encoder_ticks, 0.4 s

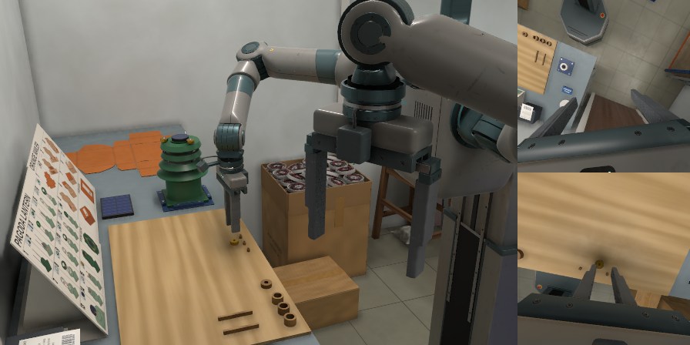R joints 92 58 -120 122 -105 66 61, 474 -321 67, 0 -1 -100, 10 -99 1, 36. L joints 126 72 -99 106 -72 110 -111, 478 478 437, 0 0 -100, -54 84 0, 128. Torso joints 764. Base. Camera 748 1001 770, -24 -90 -38, -96 26 -2
3094,2706,687,3436,851,2802,2744,36,3483,2870,916,3258,1227,3304,790,128,764,0,0,2048

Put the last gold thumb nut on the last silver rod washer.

3079,2692,687,3443,833,2794,2752,36,3483,2870,916,3258,1228,3304,790,128,764,0,0,2048
